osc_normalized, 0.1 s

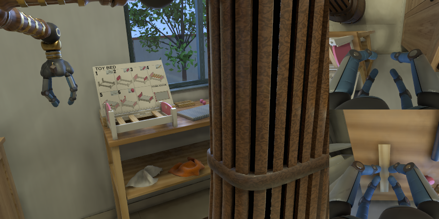R 676 -417 781, 0 0 -100, 71 71 0, 33, tips 0 -26 176, 26 4 177, 3 27 176, -25 -3 176. L 490 563 963, 0 0 -100, -69 73 0, 61, tips 0 40 178, 40 0 179, 0 -41 179, -40 0 178. Base. Camera -561 496 1144, 90 -34 -26, -38 -92 -8

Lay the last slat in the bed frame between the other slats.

[0.000, 0.002, 0.021, 0.000, 0.000, 0.000, 0.82, 0.000, 0.008, -0.002, 0.000, 0.000, 0.000, 0.000, 0.000, 0.000, 0.006, -0.001, 0.000, 0.000, 0.000, 0.000, 0.000, 0.000, 0.000, 0.38, 0.000, 0.000, 0.000, 0.000, 0.000, 0.000, 0.000, 0.000, 0.000, 0.000, 0.000, 0.000, 0.000, 0.000, 0.000]
